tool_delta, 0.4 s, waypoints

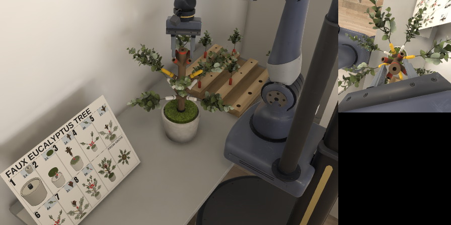R 41 787 1065, -2 97 -26, -100 0 8, 48. Base. Camera 1173, 0 71 71, 100 1 0

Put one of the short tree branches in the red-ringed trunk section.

R482503458498497499540 B500500500
